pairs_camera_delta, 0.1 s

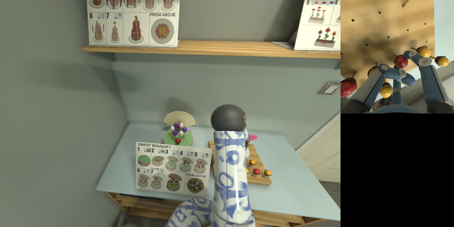R 443 290 776, 34 69 64, 58 39 -72, 36, tips 0 28 103, 23 12 151, -22 12 151. Base. Camera 1629, 0 -77 -64

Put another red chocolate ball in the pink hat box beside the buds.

position x=+1 y=+0 z=+0 rotation rx=+0.0 ry=-0.1 rz=+0.1 grip=-15 thumb thumb_x=+0 thumb_y=+1 thumb_z=+0 index index_x=-6 index_y=-2 index_z=-1 middle middle_x=+5 middle_y=-2 middle_z=-1 | base forward=+0 left=+0 turn_left=+0.0
